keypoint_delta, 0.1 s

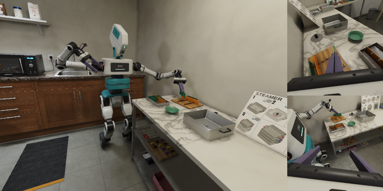R -393 146 1155, 73 66 16, 3 20 -98, 128. L 411 343 1236, 11 64 -76, -99 0 -14, 2. Base. Camera 466, 2 31 95, 100 -5 0

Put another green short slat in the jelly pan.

R500500500 L483502495474500502466500495 B500500500
